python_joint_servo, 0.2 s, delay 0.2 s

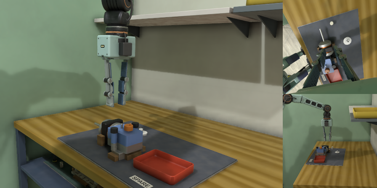R joints -34 36 -11 76 6 69 114, 545 260 132, 0 0 -100, 100 -2 0, 30. Torso joints 301. Base. Camera 95 -313 288, 68 71 -19, 72 -69 3
arm.servo_j([-0.586, 0.629, -0.185, 1.322, 0.113, 1.199, 1.988])
arm.gripper.move(0.030)
torso.move(0.301)
base.move(0.000, 0.000, 0.000)

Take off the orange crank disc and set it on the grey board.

arm.servo_j([-0.504, 0.452, -0.215, 1.624, 0.098, 1.083, 1.855])
